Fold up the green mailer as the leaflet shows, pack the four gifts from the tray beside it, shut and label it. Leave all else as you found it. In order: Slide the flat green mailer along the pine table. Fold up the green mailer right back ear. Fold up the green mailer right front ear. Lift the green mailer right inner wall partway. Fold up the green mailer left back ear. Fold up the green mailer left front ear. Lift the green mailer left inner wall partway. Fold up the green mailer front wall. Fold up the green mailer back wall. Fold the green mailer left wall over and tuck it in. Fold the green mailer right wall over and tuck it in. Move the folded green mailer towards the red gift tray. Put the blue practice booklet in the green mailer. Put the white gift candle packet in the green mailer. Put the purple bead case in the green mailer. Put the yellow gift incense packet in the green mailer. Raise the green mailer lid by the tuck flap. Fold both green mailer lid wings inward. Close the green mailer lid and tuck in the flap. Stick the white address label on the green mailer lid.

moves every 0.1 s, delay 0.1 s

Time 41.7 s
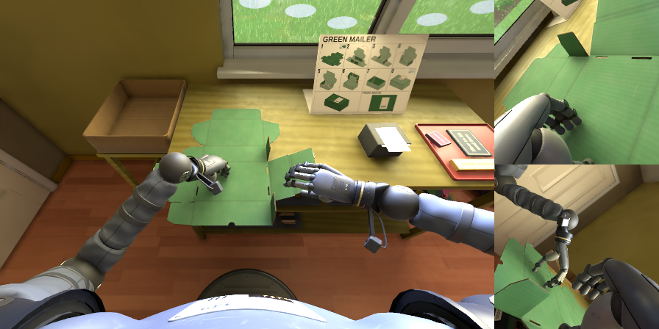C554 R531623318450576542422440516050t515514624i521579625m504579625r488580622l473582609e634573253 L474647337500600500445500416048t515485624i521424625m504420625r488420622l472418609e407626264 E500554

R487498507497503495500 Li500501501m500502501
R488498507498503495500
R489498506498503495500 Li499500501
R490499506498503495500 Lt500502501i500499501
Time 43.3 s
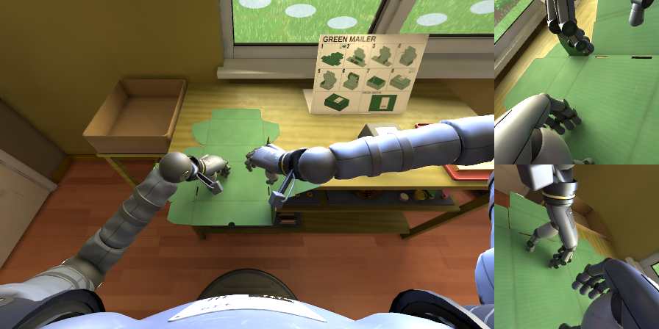C554 R506629332496599516428486568050t515514624i521579625m504579625r488580622l473582609e601559307 L474647337500600500445500416050t515485624i521421625m504421625r488420622l472418609e407626264 E500554

R488515510490513498500 L497500498m500502501
R489518509490512498500e478506513 L498488498
R493524506493509499500e483509509 L499473500t500498500i500501500
R497527503497505500500 L498465502501501499500t500496500i500502500m499499500
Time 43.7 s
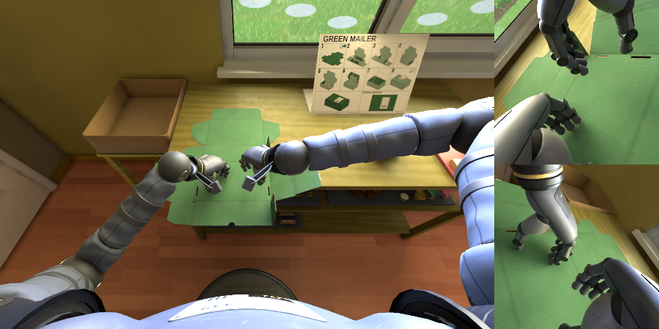C554 R502636335501600501442500581050t515514624i521579625m504579625r488580622l473582609e592562312 L474643336499600499445499416055t515490624i521418625m505422626r488420622l472418609e408625266 E500554

R499524501 L493471506504504497500
R500520500500500500500 L487481510507506495500m500498499
R500517499 L483492513509509493500
R500514500 L481499515510510492500
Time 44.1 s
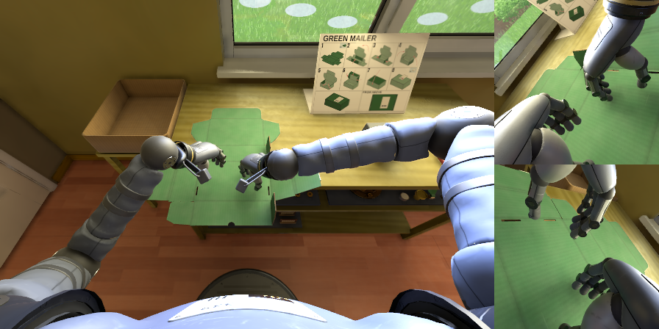C554 R501646336501600499444502583050t515514624i521579625m504579625r488580622l473582609e590568312 L470632339505600507440508421051t515486624i521420625m504421625r488420622l472418609e401621266 E500554

R500510499 L480501517510510492500
Rm500501501 L479502518510510492500
R501510499i501503501m500501501 L479502519511510492500
L479502518511510492500
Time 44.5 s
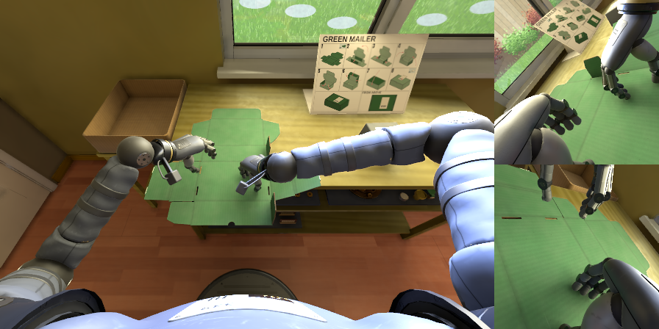C554 R501647337500600500444500583049t515514624i521577625m504578625r488580622l473582609e590569312 L461632347519596520430528434051t515486624i521420625m504420625r488420622l472418609e392617260 E500554

Ri501504501m500502501 L479502517511510492500
Ri501505501 L479502518511510492500
Rm500503501 L480502519510510493500
Rt500501501i501506501 L480502519510510493500
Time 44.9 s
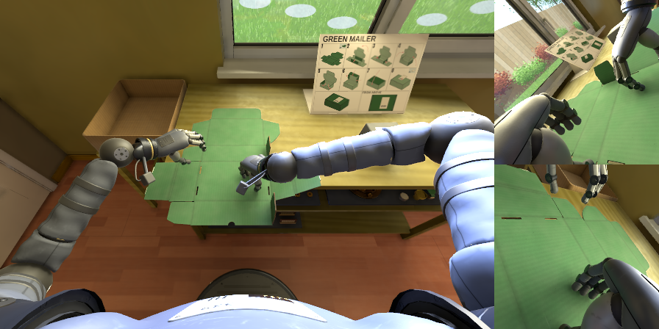C554 R501646337500600500444500583049t515514624i521577625m504578625r488580622l473582609e590569312 L453632355534588532426546451051t515486624i521420625m504420625r488420622l472418609e389615259 E500554

L480502519511510492500
Rt500501501 L480502519511511492500
Rt500501500i501506500 L480503519511511492500
Ri501507500m500503501 L480503519511510492500
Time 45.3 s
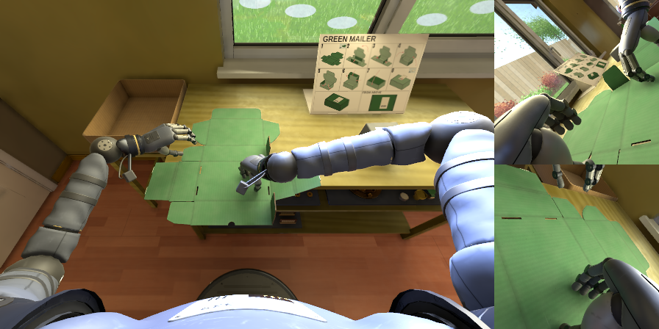C554 R501646337500600500444500583048t515515625i521577625m504579625r488580622l473582609e590569313 L444632364550577539426562472051t515486624i521420625m504420625r488420622l472418609e395618265 E500554

L480504519511510493500
Ri501507501 L482506518510509493500
L487514514507507495500
L493521508504504498500
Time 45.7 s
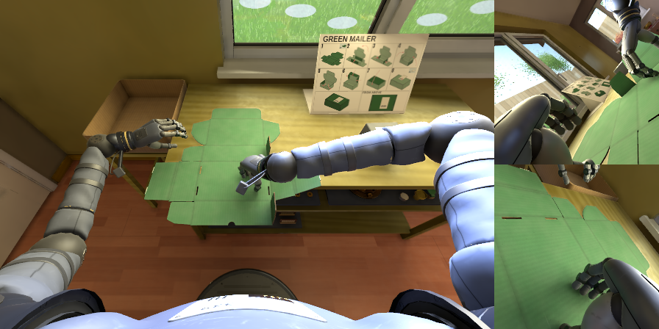C554 R501646337500600500444500583050t515514624i521580625m504579625r488580622l473582609e590569312 L437633371564564542432573493051t515486624i521420625m504420625r488420622l472418609e401616278 E500554

L498522504
Rm500504501 L500518502499500500500
L500510501
Ri501505500
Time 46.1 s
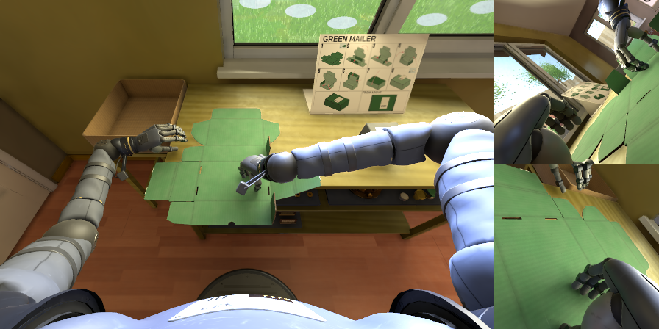C554 R501646337500600500444500583050t515514624i521580626m504579625r488580622l473582609e591569312 L436641372566562542433574496051t515486624i521420625m504420625r488420622l472418609e403615281 E500554

L499502502
hold
L500502501500500500500
hold
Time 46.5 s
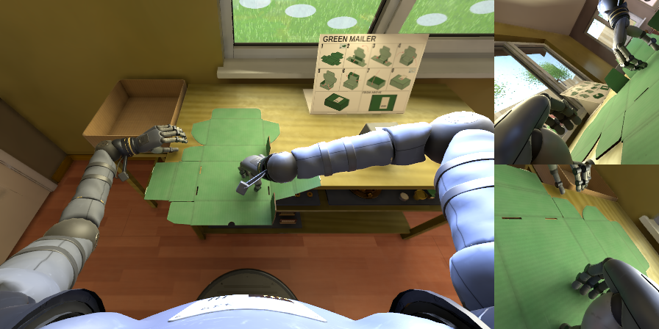C554 R501646337500600500444500583050t515514624i521580625m504579625r488580622l473582609e590569312 L436641372566562542433574496051t515486624i521420625m504420625r488420622l472418609e403615281 E500554

R501510499500500499500
R501510498503500499500
R501510498507500499500t501500500i500503500
R501510498509500499500t501500500
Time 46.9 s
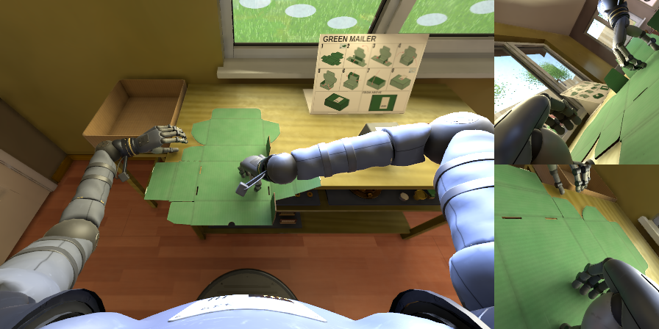C554 R501646336500600504444497583051t515515624i522582625m504580625r488580622l473582609e591571312 L436641372566562542433574496051t515486624i521420625m504420625r488420622l472418609e403615281 E500554

R502510498510500500500i499501500e499515496
R502511498510500500500e500514496
R502511499509500500500i499500501 L501501502
R502511500505500500500t501500501 L507501502
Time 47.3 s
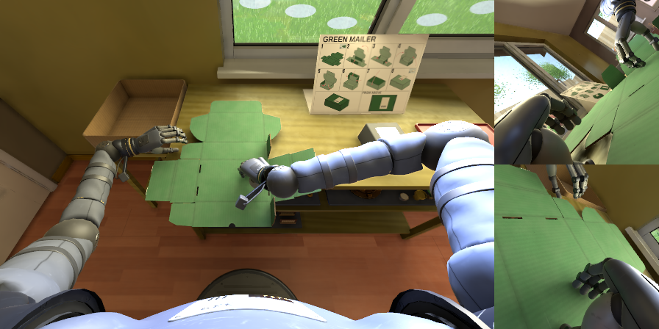C554 R501647336500598518444485582052t514514624i521582625m504580625r488580622l473582609e591575311 L436642372566562542433574496051t515486624i521420625m504420625r488420622l472418609e404615281 E500554

R502511501i500499500 L512501502
Rt502502500i500501499m500501500 L515502501
Rt502507499i500497499m500498499 L515502501
Rt502512499i500494500m500496500 L514502501
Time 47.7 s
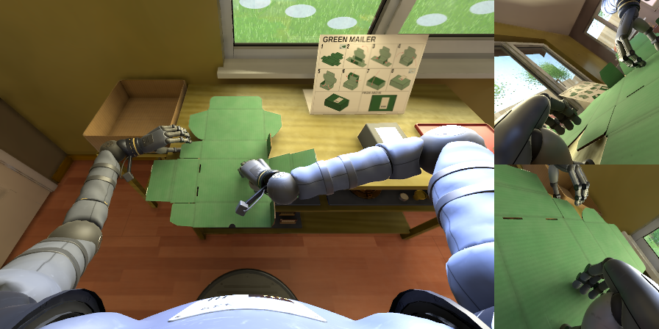C554 R501646336500598521444483581052t514514624i521582625m504581625r488580622l473582609e591575311 L441642372566562542433574496051t515486624i521420625m504420625r488420622l472418609e406617280 E500554

Rt502514499i500493500m500495500 L512502501e500502497
R502511503495500499500t502515499 L510504499e499502496
R502511505490500499500t502512499 L509503496500501501500e500504495
R502511505489500500500t502507500i500494500 L509495497499502502500
